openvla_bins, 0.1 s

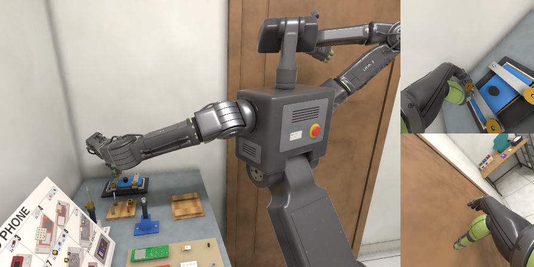R 515 -376 1064, 10 -18 98, 98 21 -6, 96, tips 15 -12 123, 21 106 124, 4 106 125, -13 107 122, -28 104 102. L -392 187 1111, 2 95 31, -6 31 -95, 18, tips 16 -31 124, 24 -64 126, 6 -64 125, -10 -40 59, -21 -39 54. Base. Camera 578, -2 -95 -32

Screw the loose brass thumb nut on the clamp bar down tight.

128 128 129 128 128 128 255 128 128 128 128 128 128 128 128 128 128 128 128 128 128 128 128 128 128 129 144 133 8 128 128 128 128 127 128 128 128 128 128 127 127 128 128 128 128 128 128
